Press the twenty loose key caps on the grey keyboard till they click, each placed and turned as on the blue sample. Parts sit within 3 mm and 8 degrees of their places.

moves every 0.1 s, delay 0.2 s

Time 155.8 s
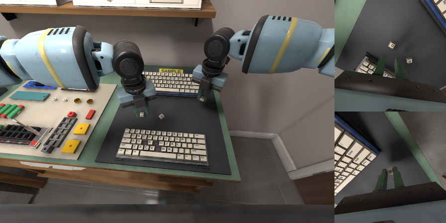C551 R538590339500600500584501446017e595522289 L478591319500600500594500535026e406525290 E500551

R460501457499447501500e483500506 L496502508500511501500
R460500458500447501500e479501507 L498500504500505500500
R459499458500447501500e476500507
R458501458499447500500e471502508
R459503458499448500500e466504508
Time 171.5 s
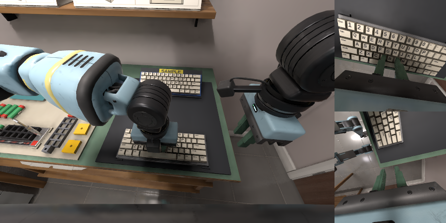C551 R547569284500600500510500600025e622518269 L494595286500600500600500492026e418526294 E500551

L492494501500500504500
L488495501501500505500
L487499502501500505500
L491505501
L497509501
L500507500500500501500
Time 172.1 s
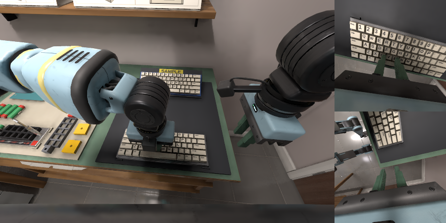C551 R547569284500600500510500600025e622518269 L490593286494600501599506491026e417524294 E500551

hold
hold
L499496500
L497487500500500499500
L489474499500500498500e482486492
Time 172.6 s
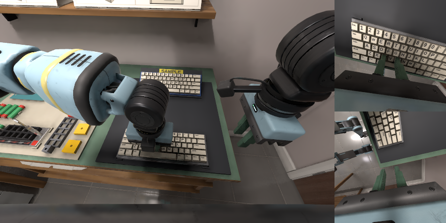C551 R547569284500600500510500600025e622518269 L488595286492600501599508491025e417525294 E500551

L478465497499500497500e467480485
L464461496499500496500
L453462496500500496500
L447469495500500497500
L446477495e444499460
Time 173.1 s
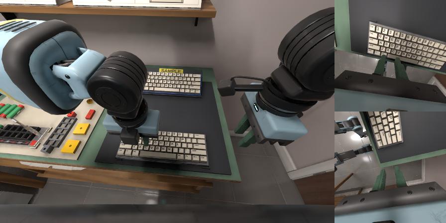C551 R547568284500600500510500600025e622517269 L479580285497600500600503492026e403517287 E500551

L450487495e453502461
L457495496
L470500497499500500500
L482500498
L491500499
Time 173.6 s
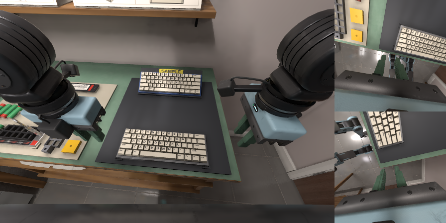C551 R547569284500600500510500600025e623518269 L452570283500600501600500492026e376518267 E500551

hold
hold
hold
hold
hold
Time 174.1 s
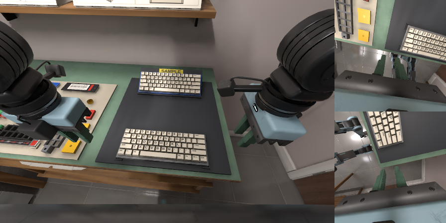C551 R547569284500600500510500600025e622518269 L447570283500600500600500491026e372520263 E500551

hold
hold
hold
hold
hold
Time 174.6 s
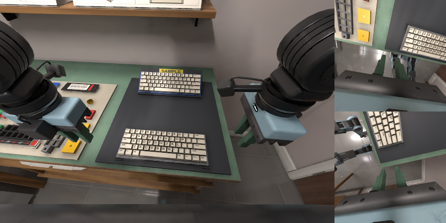C551 R547569284500600500510500600025e622518269 L447570283500600500600500492026e372520263 E500551

done
